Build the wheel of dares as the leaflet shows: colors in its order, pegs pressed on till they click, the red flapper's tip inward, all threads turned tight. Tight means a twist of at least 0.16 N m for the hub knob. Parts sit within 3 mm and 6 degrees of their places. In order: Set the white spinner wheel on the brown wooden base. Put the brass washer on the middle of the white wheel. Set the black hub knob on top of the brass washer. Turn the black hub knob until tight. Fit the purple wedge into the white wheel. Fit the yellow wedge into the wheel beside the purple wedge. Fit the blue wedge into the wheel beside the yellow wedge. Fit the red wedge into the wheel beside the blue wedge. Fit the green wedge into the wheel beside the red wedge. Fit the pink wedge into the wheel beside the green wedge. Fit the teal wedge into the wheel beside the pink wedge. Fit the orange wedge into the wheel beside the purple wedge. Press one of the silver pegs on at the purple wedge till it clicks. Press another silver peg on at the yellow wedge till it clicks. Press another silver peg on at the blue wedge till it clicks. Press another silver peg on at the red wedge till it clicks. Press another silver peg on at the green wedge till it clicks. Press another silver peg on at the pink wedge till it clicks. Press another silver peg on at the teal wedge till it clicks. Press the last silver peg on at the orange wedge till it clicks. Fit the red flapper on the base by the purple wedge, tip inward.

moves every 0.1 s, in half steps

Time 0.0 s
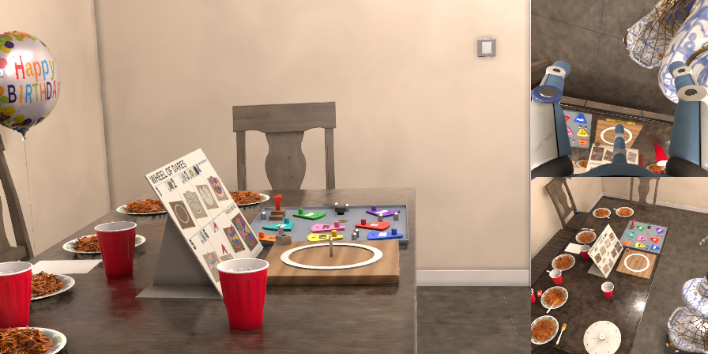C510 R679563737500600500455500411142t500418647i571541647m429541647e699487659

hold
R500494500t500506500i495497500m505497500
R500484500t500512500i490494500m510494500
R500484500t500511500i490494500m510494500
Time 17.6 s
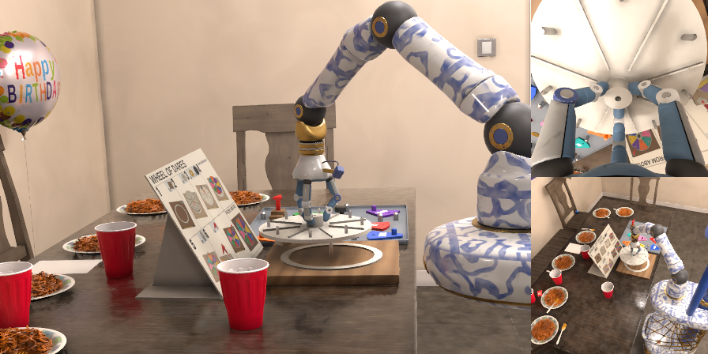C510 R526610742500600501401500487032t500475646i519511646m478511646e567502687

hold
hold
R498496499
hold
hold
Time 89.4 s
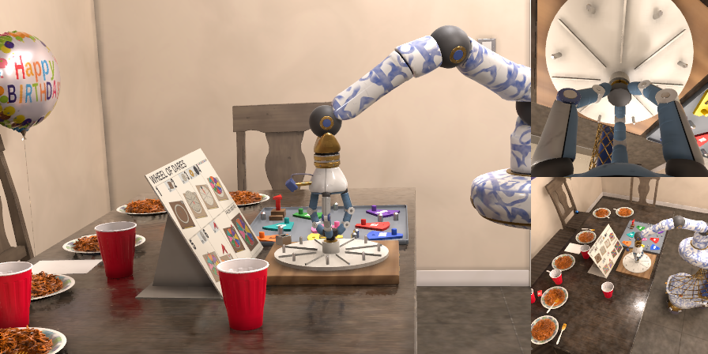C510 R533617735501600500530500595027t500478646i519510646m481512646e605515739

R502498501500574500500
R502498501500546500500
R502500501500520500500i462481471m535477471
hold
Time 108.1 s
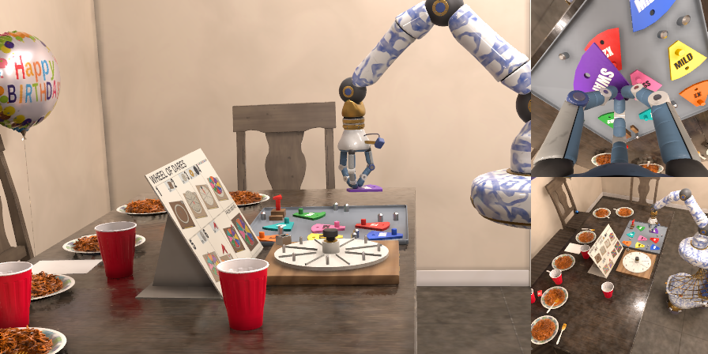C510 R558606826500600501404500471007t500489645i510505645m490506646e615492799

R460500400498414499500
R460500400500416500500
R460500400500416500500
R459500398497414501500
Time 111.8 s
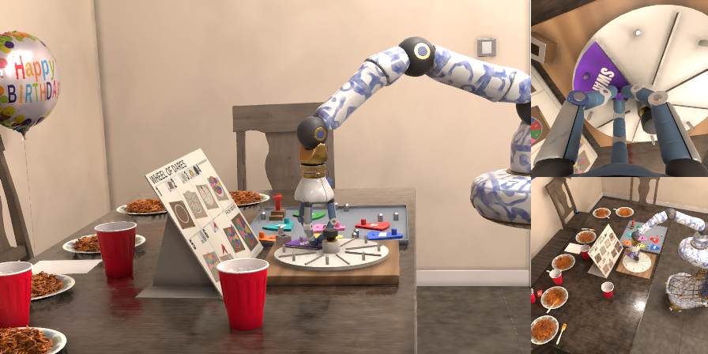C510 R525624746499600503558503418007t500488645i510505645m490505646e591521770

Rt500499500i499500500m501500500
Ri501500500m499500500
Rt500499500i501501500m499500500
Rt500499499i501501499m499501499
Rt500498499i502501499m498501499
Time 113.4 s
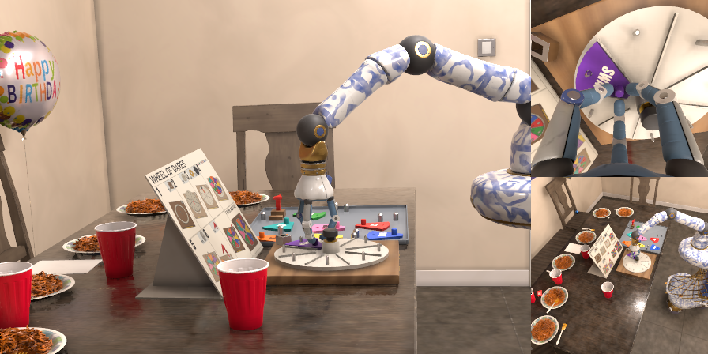C510 R525622746498600503558503418022t500481647i517510646m484509646e592520771

R503462508
R506446520
R516442551501492498500
R526448582499480497500
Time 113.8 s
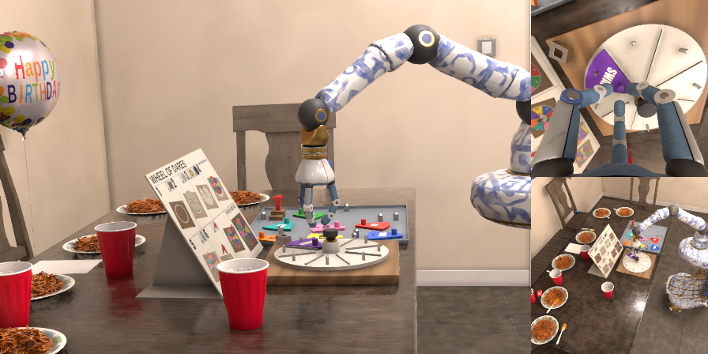C510 R526613749498600503558503419023t500480647i517510646m483510647e595512774

R535464606499466497500
R539478617499456497500
R539490621499452497500
R536504618499450497500
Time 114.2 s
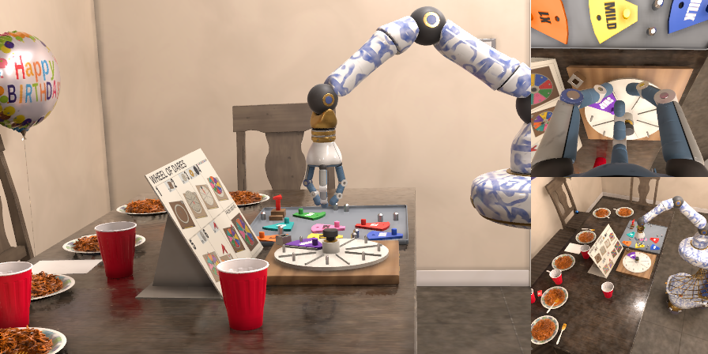C510 R535607775499600501580502440023t500480647i517510646m483510647e603502791

R531532605499454497500
R526558587499462497500
R520568566498476499500
R516562547500486500500
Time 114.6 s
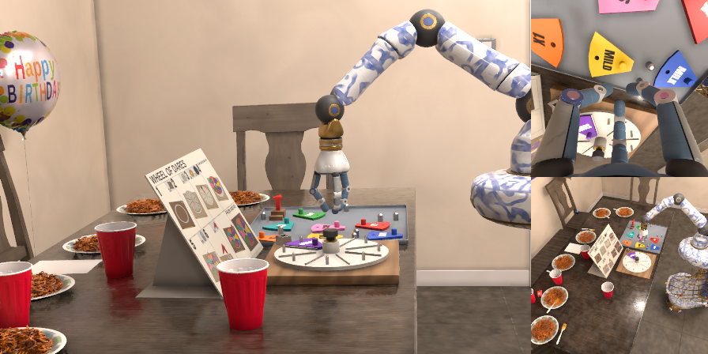C510 R540615792500600500593500464023t500480647i517510646m483510647e605505804

R511552529
R506540516
R502522505
hold
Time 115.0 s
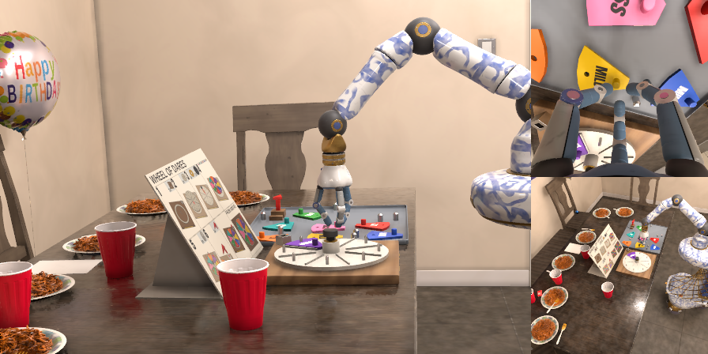C510 R542625798500600500595500467023t500480647i517510646m483510647e603509807

R500500500
hold
R499502502
R496510505t500504498i496498498m504497498
R491520505t500501500i499500500m501499500
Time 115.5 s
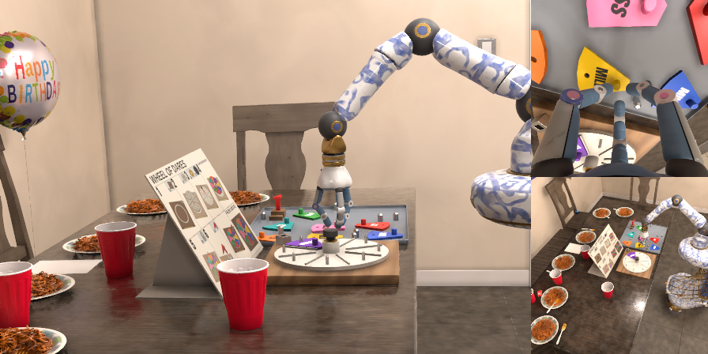C510 R542626798500600500594500467023t500480646i517510646m483510646e603510807

R494522504t500502499i497498499m503498499
R499520502t500504498i494497497m506497497
R500514500t500499501i501501501m499501501
R500510500
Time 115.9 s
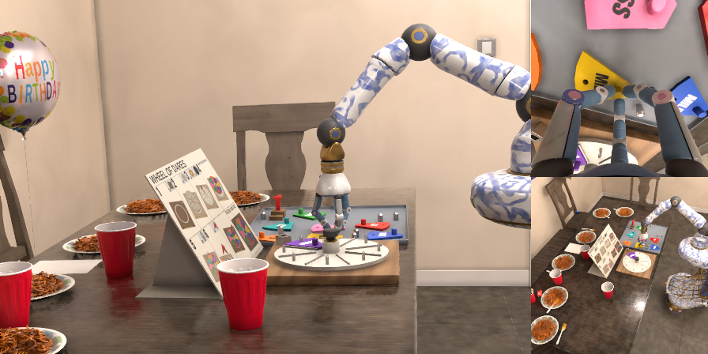C510 R541631799500600500594500467013t500484645i512507644m488507644e601513807

hold
Ri502501501
Rt500503500i498499500m502499500
Rt500505500i496497500m504497500
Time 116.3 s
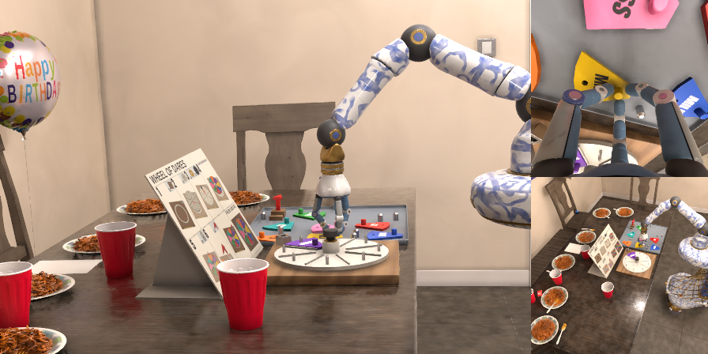C510 R541631799500600500594500467019t500483647i515509646m485509647e601513807

Rt500505500m505497500
Rt500505500i496497500m505497500
Rt500501500i496498500m502499500
Rt500506497i494496497m507495496
Rt500515491i483490488m519489487
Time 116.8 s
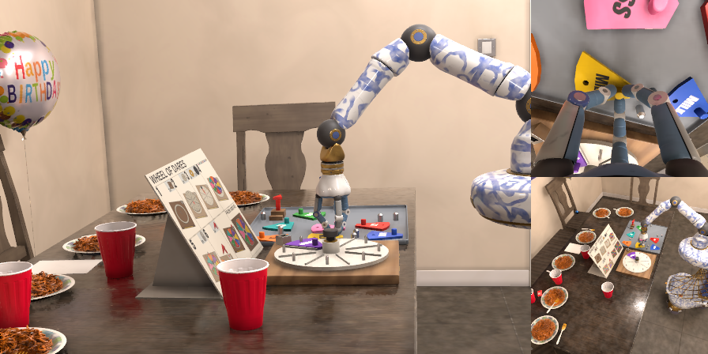C510 R541631799500600500594500467010t500486647i511506647m488507647e601513807

Rt500518489i480488485m522487483
Rt500516491i482490487m520488486
Rt500516491i481490487m521487485
Rt500517490i480489486m522486484
Rt500518490
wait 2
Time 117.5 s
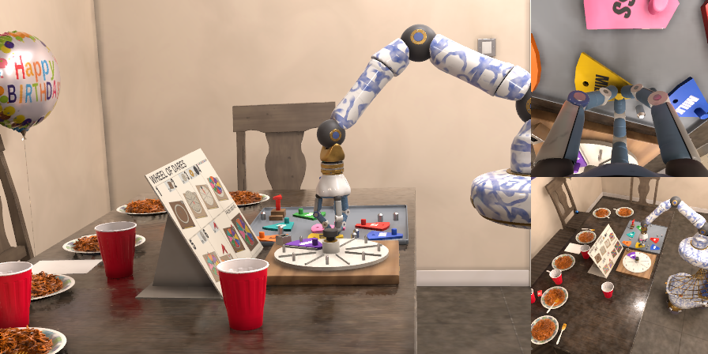C510 R541631799500600500594500467007t500488646i510505645m490507646e601513807

R500494500
R500490500
R500484500
R500478500
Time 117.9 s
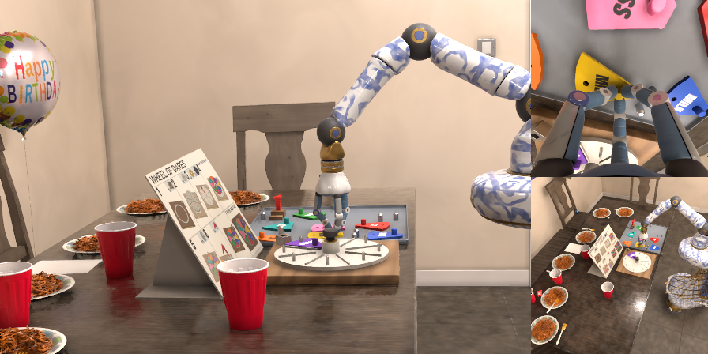C510 R541629799500600500594501467007t500488646i510505645m490507646e601512807

R502460496
R501444489500504500500
R498436466500522500500
R495436443498544499500
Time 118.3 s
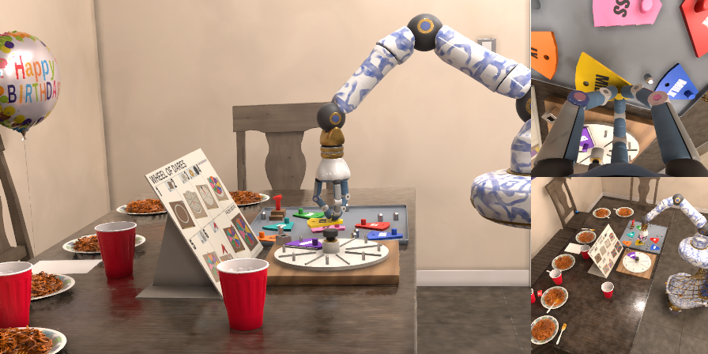C510 R541621797499600500593501464007t500488646i510505645m490506646e605506805

R493442435498564499500t500519489i478489484m523484482
R493450439501576498500t500521487i476487481m525483479
R494462442501582498500t500523485i473485478m528481476
R495474440500582500500t500525484i472485477m530481474
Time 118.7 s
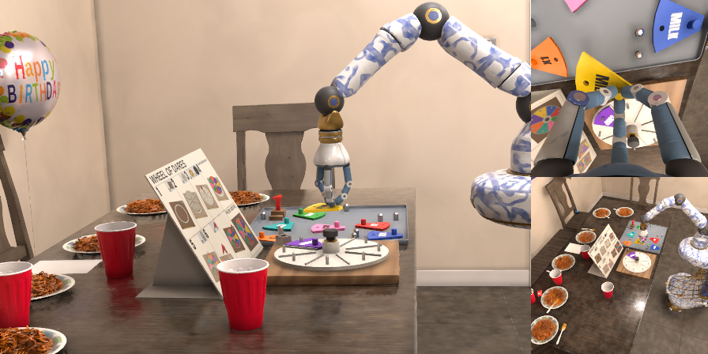C510 R539609784500600500566501425007t500488646i509505645m489506646e606500793

R495486438498584499500t500525483
R494496436498584499500i472484476m531481473
R493500435500582500500
R492502430500582500500t500525483i471484476m531480472
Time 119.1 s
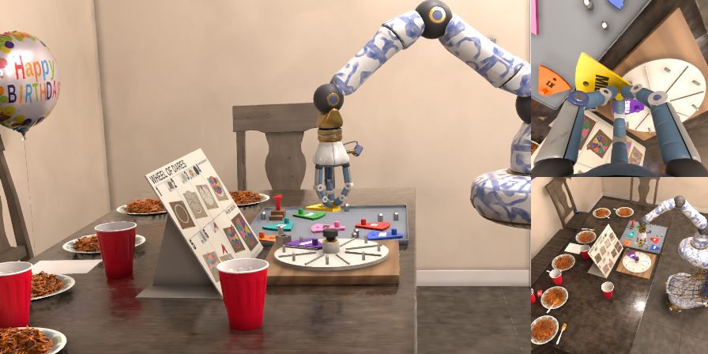C510 R538607769500600500502500400007t500489645i509505645m489506646e605499782

R492506422500578500500i471484475
R492512417500566500500
R493526429500540500500
R496538447t500526483m532480471
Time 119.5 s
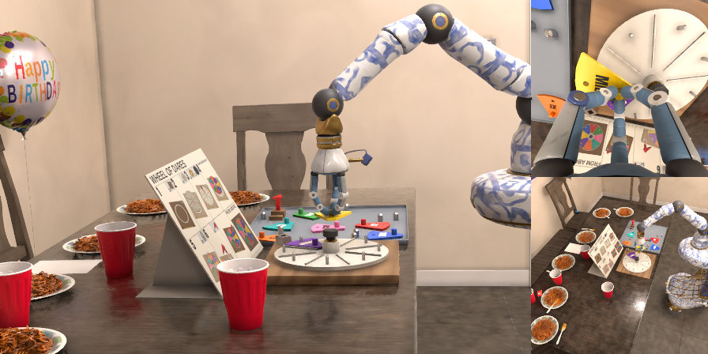C510 R536610752500600500457500410007t500489645i509505645m489506646e602503770

R499542473
R500536491499500502500t500521487i476487482m527482478
R500520500
Rt500518490i479489486m523484482
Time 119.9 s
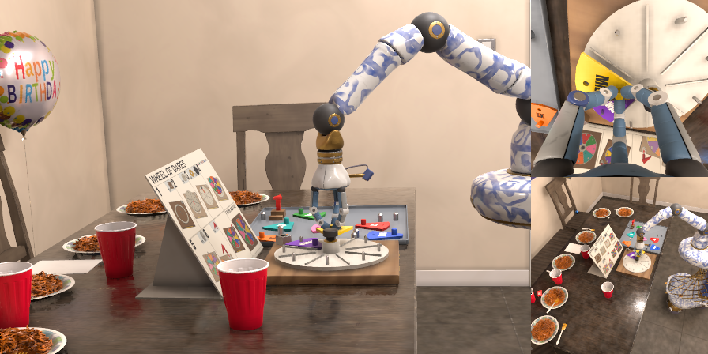C510 R535617749500600500456500410007t500488645i509505645m489506646e599507767

hold
hold
Rt500519489
R500500500
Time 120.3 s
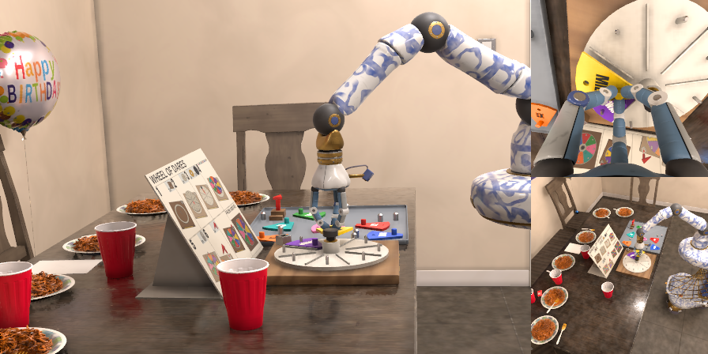C510 R535617749500600500456500410007t500488646i509505645m489506646e599507767

R501502498507500499500t500518489i480490486m523485483
R501506494513500500500
R501508494
R501508498
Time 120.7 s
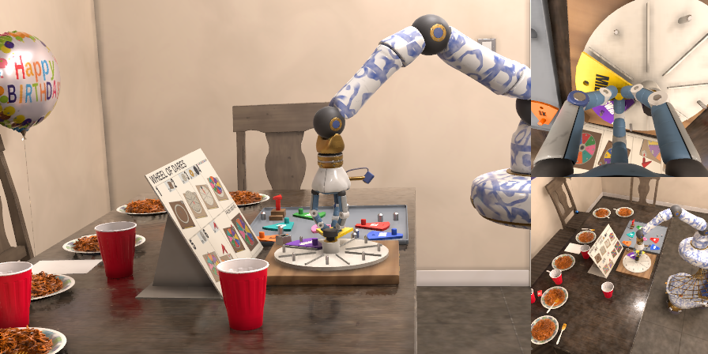C510 R535618748500600506456505410007t500488646i510505645m489506646e599508764

R501510503
R500512500
R499514502
R501512503
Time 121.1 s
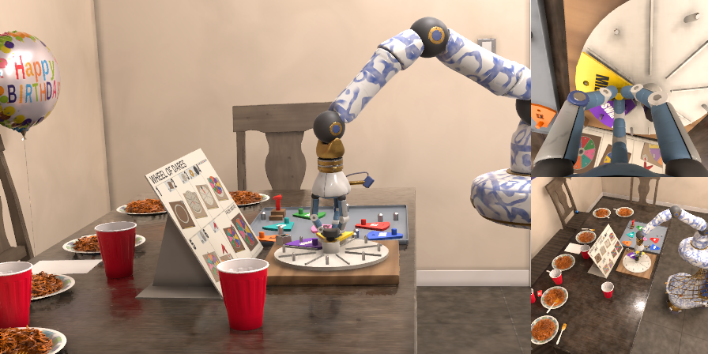C510 R535621748500600506456505410007t500488646i510505645m489506646e598510764

R501512503
R500510500
R501508498
R501506498
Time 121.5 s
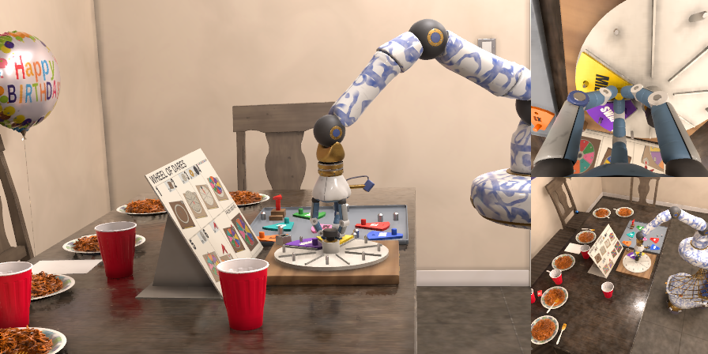C510 R535623748500600506456505410007t500488646i510505645m489506646e598511764

hold
hold
hold
R500500500t500510495i489494494m512491492
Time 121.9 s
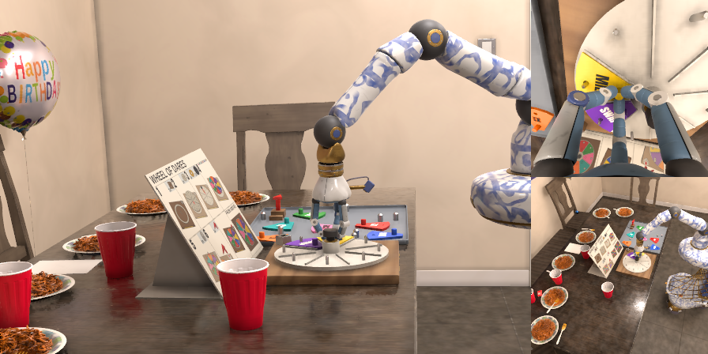C510 R535624748500600506456505410007t500488646i510505645m489506646e597511763

Rt500499500i499500500m501500500
Ri501500500m499500500
Rt500499500i501501500m499501500
Rt500499499i501501499m499501499
Rt500498500i502501500m498501500
Rt500497500i503502500m497502500
